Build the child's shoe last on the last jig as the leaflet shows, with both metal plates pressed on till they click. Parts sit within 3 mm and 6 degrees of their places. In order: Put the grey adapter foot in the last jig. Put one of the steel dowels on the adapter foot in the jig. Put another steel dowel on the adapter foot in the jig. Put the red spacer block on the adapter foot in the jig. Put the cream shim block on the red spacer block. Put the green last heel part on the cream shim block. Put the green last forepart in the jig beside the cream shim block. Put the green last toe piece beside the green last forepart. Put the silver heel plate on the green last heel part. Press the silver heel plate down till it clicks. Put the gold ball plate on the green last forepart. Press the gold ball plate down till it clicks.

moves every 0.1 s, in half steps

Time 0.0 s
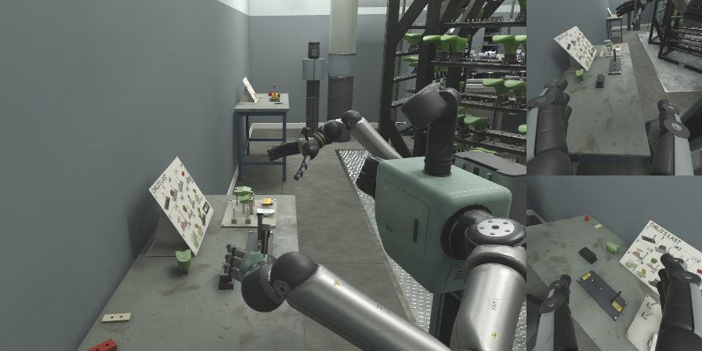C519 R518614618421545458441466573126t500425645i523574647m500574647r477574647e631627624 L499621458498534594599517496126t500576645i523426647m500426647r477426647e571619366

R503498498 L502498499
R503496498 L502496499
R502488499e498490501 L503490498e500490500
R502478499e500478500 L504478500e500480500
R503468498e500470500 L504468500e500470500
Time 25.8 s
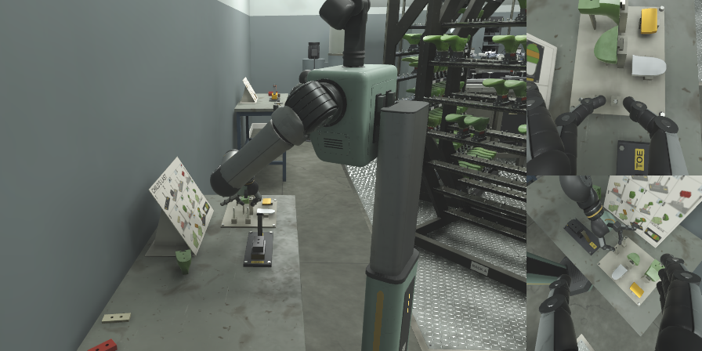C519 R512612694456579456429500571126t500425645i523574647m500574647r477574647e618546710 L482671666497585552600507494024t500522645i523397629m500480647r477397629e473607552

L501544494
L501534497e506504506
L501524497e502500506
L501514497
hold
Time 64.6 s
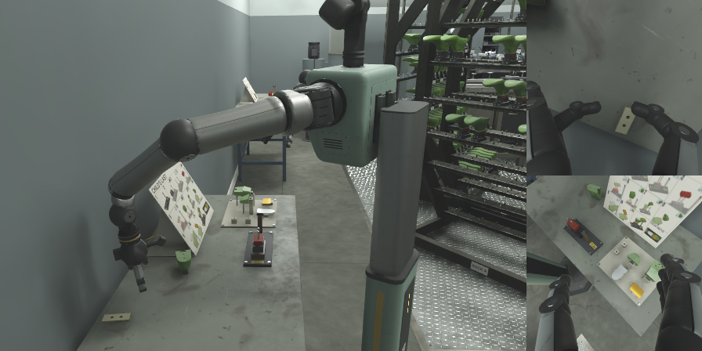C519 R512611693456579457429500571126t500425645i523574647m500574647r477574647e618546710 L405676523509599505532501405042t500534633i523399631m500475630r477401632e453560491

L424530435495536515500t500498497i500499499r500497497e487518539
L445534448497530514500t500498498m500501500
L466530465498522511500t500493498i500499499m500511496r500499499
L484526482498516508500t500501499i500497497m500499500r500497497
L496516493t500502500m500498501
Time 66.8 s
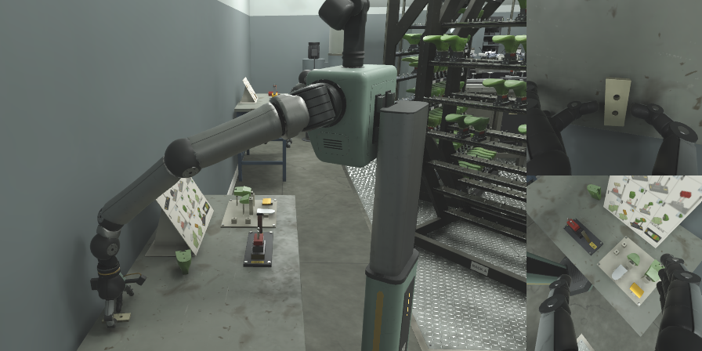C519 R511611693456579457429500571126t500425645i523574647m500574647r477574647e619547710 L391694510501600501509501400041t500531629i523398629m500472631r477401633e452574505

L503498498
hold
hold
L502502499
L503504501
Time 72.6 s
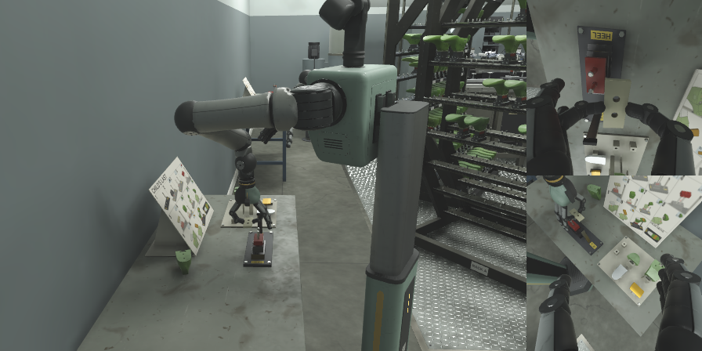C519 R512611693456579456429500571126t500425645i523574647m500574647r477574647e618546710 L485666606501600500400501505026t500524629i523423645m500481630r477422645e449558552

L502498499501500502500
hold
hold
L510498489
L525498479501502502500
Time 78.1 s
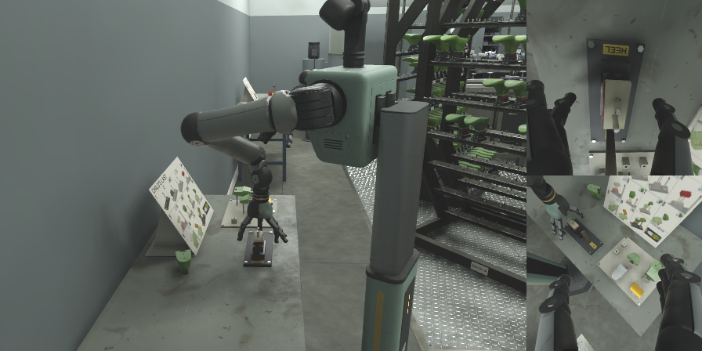C519 R511612694456579456429500571126t500425645i523574647m500574647r477574647e618547710 L494677600494600500400494505120t500570646i523401632m500433648r477406636e452567557

hold
Lt500503499
hold
L499496498t500495500m500502500r500493494
L498482497t500490500m500506500
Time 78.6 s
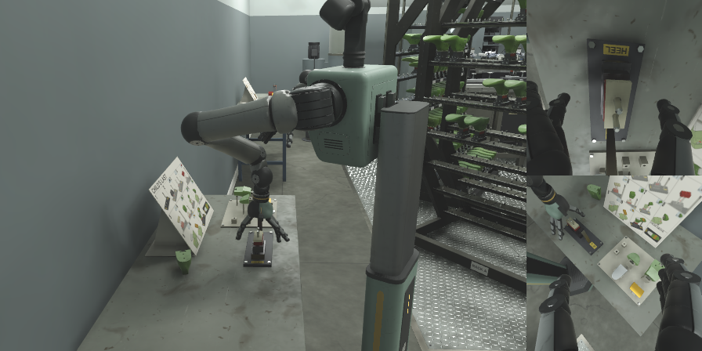C519 R512611694456579456429500571126t500425645i523574647m500574647r477574647e619547710 L494677600493600500400493505126t500574645i523398629m500427647r477403634e452567557

L500468496500496500500t500488500m500509500
L506460491498484501500t500490500m500510500
L511458484497472499500t500492500m500510500r500499499
L508462478493460497500t500494500m500511500
L496468476492450498500t500494500m500511500e494478494
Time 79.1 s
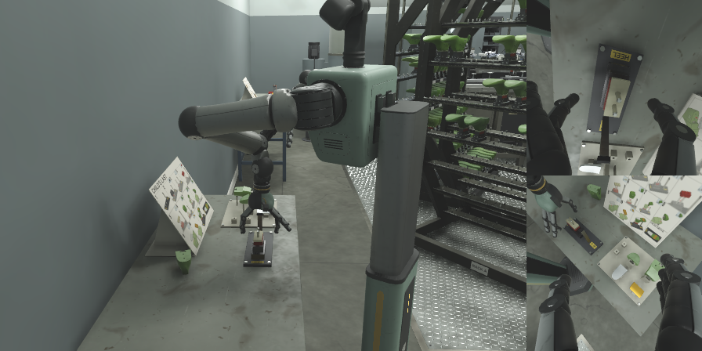C519 R512612694456579456429500571126t500425645i523574647m500574647r477574647e619547710 L495668598494600498401494490103t500560645i523398629m500440647r477398630e451562556

L488474474492446498500t500495500m500511500e492462495
L482480476492446495500t500494500m500511500e492470484
L479482478492444495500t500493500m500504500e487482468
L476484477494444494500t500492500m500504500e487494458
L473486477494446494500t500492500m500504500e486498449
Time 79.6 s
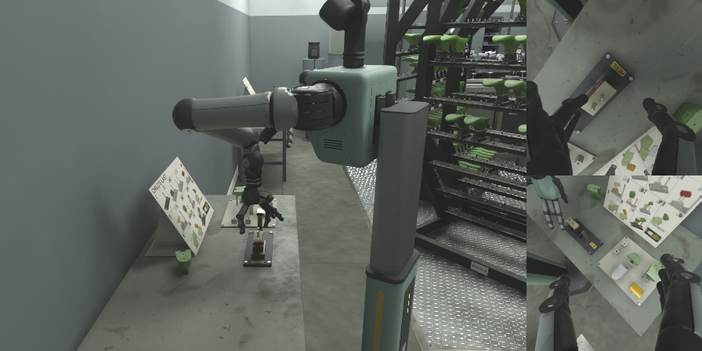C519 R512612694456579456429500571126t500425645i523574647m500574647r477574647e618547710 L490661591502599489422495438080t500552646i523398629m500453647r477399631e448556549

L469488477496446493500t500502500m500503500e489496450
L469492477496446493500t500499500i500503502m500509500r500500499
L467492478496446493500t500501499i500499500m500501500r500498498
L465492480497446492500t500496499r500498498
L465494480497446492500t500495500
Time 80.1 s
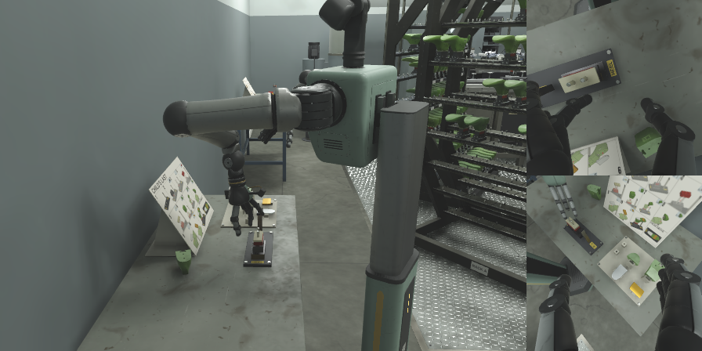C519 R512611694456579456429500571126t500425645i523574647m500574647r477574647e619547710 L481659586515598490464496407073t500549645i523398630m500459647r477401632e445556533

L463496479499446491500t500499500i500499500m500501500
L463496479500444493500t500497500i500502502m500508499r500499499
L460496478500444493500i500501500m500499500r500497497e504496436
L461498480502446492500t500497500i500501501m500502500
L459498481503446493500t500499500i500497497m500495500
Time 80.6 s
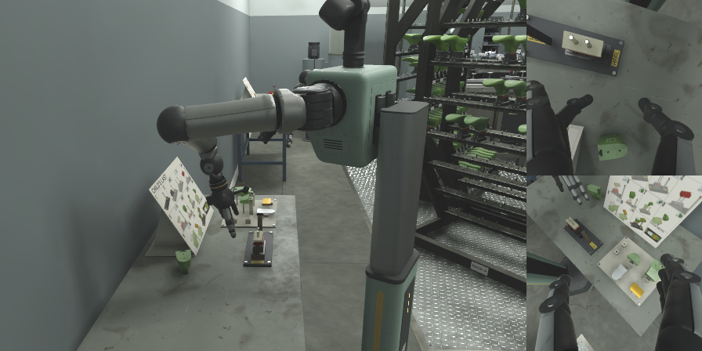C519 R512611694456579456429500571126t500425645i523574647m500574647r477574647e619547710 L471658581526597500516496401068t500545645i523401632m500460647r477401632e446556515

L462500482503446493500t500499500m500497500
L461502480505446492500
L459502481506446494500i500497497
L459502481504446495500i500498498
L459504484507446496500
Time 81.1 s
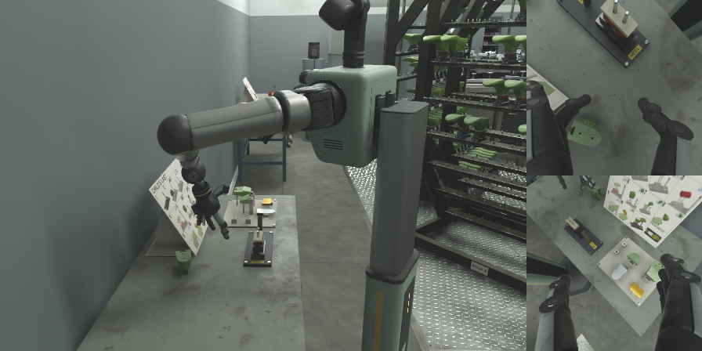C519 R512611693456579456429500571126t500425645i523574647m500574647r477574647e619547710 L459658577527595518562497422070t500545645i523400631m500457647r477401632e450559497

L459506484507444496500i500496497
L460506486508446497500
L458510487508446497500i500497497
L459510488508446497500i500499499
L457512489507444500500
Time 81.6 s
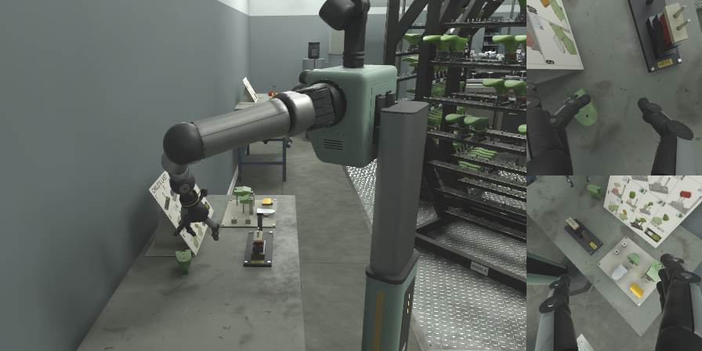C519 R512611693456579456429500571126t500425645i523574647m500574647r477574647e619547710 L447661574516592536593498464070t500545645i523397629m500457647r477401632e457561484

L457516492508444502500
L458520494508446502500
L460522497508448502500
L465522501507454503500
L472522504506464501500e499510506
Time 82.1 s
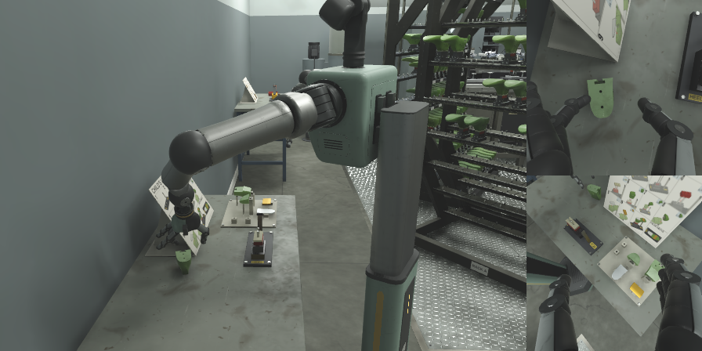C519 R512611693456579457429500571126t500425645i523574647m500574647r477574647e618547710 L435666574495589545599499512070t500545645i523397629m500457647r477401632e461564479

L480520506504474502500e495508510
L489514505502484503500
L497508502
hold
hold
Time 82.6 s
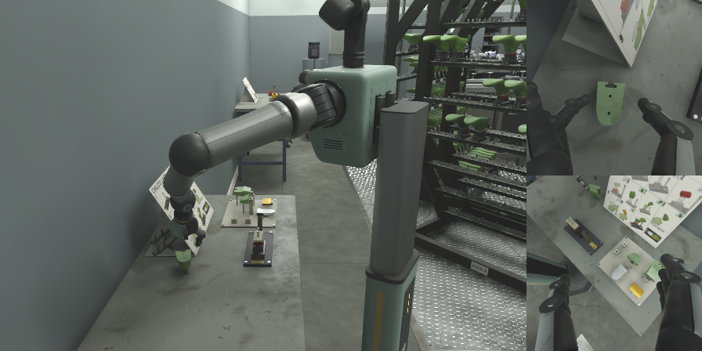C519 R512611693456579456429500571126t500425645i523574647m500574647r477574647e618547710 L431670575488588546597500526070t500545645i523397629m500457647r477401632e460566480

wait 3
L503498501
hold
hold
L501500497
L495510492
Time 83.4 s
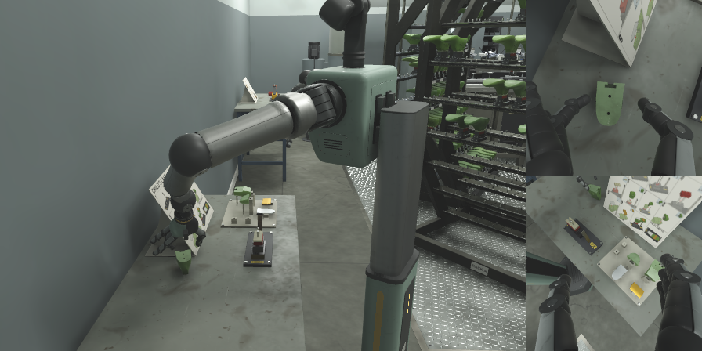C519 R512611693456579456429500571126t500425645i523574647m500574647r477574647e618547710 L431670575488588546597500526070t500545645i523397629m500457647r477401632e460566480

L490522488
L492534491501500502500
L497540495
L501532497
L502520499
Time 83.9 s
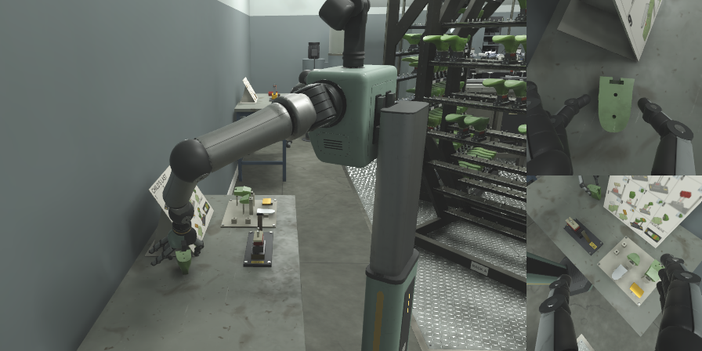C519 R511611693456579457429500571126t500425645i523574647m500574647r477574647e618547710 L430679574488588546597500526070t500545645i523397629m500457647r477401632e460570482

L502510499
hold
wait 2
Lt500497500m500503500
L502500499t500493500m500507500
Lt500490500m500510500
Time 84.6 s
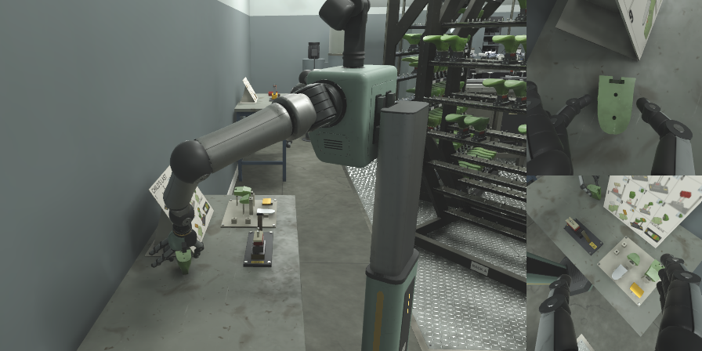C519 R512611693456579456429500571126t500425645i523574647m500574647r477574647e618547710 L430680574488588546597500526063t500541645i523397629m500461647r477401632e460571483

L502500499t500488500m500512500
Lt500488500m500512500
Lt500488500m500511500
Lt500495499i500502502m500508498r500497498
Lt500487496i500505505m500523492r500500499
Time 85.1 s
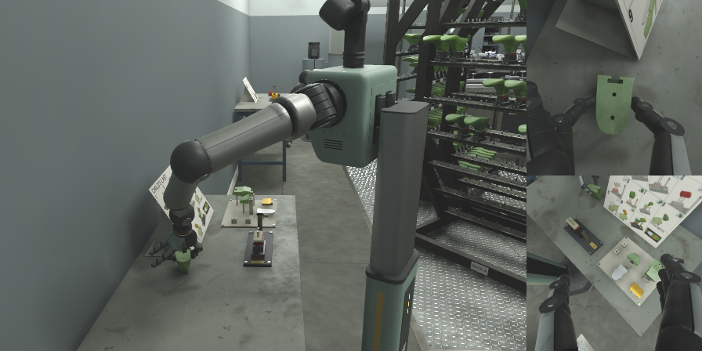C519 R512611693456579456429500571126t500425645i523574647m500574647r477574647e618547710 L430680574488588546597500526045t500532646i523398629m500470647r477400632e460571483

Lt500477492i500506505m500537484r500503503
Lt500475491i500506505m500538483r500506505
Lt500472490i500506505m500540483r500506505
Li500506505r500506505
Li500507505m500540482r500506504
